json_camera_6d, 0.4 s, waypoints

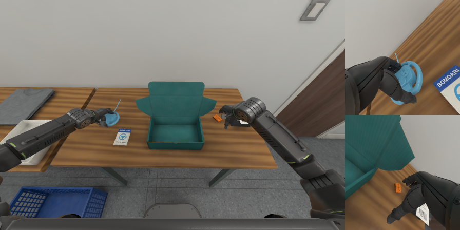R 258 21 629, 0 64 77, 0 -77 64, 81, tips 13 -10 103, 18 89 104, 3 90 105, -11 90 102, -24 88 86. L -365 27 719, 2 53 85, -11 84 -52, 73, tips 13 3 104, 17 -82 105, 3 -82 105, -11 -84 102, -23 -77 91. Base. Head 0 50. Camera 639, 0 -64 -77
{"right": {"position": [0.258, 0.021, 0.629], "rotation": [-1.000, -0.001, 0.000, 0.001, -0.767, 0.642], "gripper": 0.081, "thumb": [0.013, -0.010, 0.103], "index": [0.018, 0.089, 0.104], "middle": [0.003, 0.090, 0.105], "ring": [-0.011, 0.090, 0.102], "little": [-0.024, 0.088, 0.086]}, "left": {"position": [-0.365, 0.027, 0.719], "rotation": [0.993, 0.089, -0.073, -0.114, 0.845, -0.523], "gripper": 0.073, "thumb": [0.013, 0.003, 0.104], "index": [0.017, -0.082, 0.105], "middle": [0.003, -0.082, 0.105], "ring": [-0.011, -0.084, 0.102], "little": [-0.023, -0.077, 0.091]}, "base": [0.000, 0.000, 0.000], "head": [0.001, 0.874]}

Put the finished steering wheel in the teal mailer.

{"right": {"position": [0.259, 0.021, 0.630], "rotation": [-1.000, -0.001, 0.000, 0.001, -0.768, 0.641], "gripper": 0.081, "thumb": [0.013, -0.010, 0.103], "index": [0.018, 0.089, 0.104], "middle": [0.003, 0.090, 0.105], "ring": [-0.011, 0.090, 0.102], "little": [-0.024, 0.088, 0.086]}, "left": {"position": [-0.345, 0.053, 0.671], "rotation": [0.897, 0.341, -0.282, -0.439, 0.770, -0.463], "gripper": 0.058, "thumb": [0.012, -0.029, 0.102], "index": [0.017, -0.064, 0.106], "middle": [0.003, -0.074, 0.105], "ring": [-0.010, -0.080, 0.103], "little": [-0.023, -0.077, 0.091]}, "base": [0.000, 0.000, 0.000], "head": [0.001, 0.873]}
